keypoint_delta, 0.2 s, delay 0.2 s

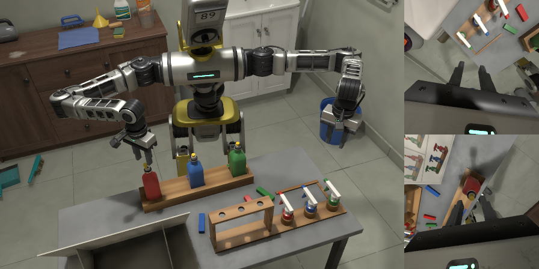R -255 864 851, -1 100 0, -84 0 54, 39. L 385 820 847, 0 100 0, -80 0 60, 34. Base. Camera 1101, -4 67 74, 100 6 0

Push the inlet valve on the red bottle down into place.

R499522500 B500500500
